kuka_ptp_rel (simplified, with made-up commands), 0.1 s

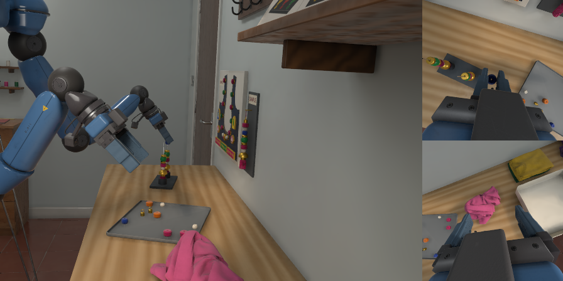R joints 3 10 138 2 -103 -1, 536 -230 316, 70 0 -71, 0 -100 0, 94. L joints 47 21 106 18 -96 -25, 503 575 229, 55 15 -82, 27 -96 1, 21. Torso joints 711. Camera 720 -1113 515, -2 99 -16, 100 3 5

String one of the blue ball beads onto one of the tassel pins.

L: PTP_REL {A1 1.98, A2 1.58, A3 -2.03, A4 0.74, A5 -0.09, A6 -1.65}
L: GRIP(0.4)
